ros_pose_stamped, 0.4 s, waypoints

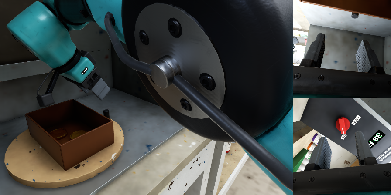R 575 -271 102, 95 25 -20, -4 71 71, 46. L 806 116 156, 3 -61 -80, 100 6 0, 58. Camera 369 362 346, 64 -65 -40, -71 -71 2
right_pose: {position: {x: 0.5749, y: -0.2712, z: 0.1020}, orientation: {x: 0.210, y: 0.746, z: 0.321, w: 0.545}}
right_gripper: {position: 0.0459}
left_pose: {position: {x: 0.8063, y: 0.1156, z: 0.1563}, orientation: {x: 0.650, y: 0.689, z: -0.221, w: 0.231}}
left_gripper: {position: 0.0584}

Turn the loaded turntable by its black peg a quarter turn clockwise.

right_pose: {position: {x: 0.5747, y: -0.2712, z: 0.1021}, orientation: {x: 0.210, y: 0.746, z: 0.321, w: 0.545}}
left_pose: {position: {x: 0.7562, y: 0.1140, z: 0.1860}, orientation: {x: 0.650, y: 0.690, z: -0.221, w: 0.230}}
